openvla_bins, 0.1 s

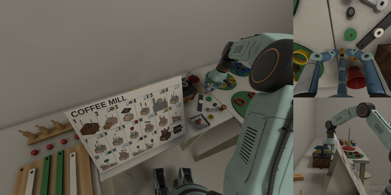R 394 -55 699, -1 62 79, -98 -16 11, 22, tips 0 -18 147, 17 10 147, -16 10 147. Camera 557, 0 -61 -79

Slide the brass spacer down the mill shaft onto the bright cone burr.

128 130 130 128 128 128 23 128 130 128 127 127 128 130 127 127
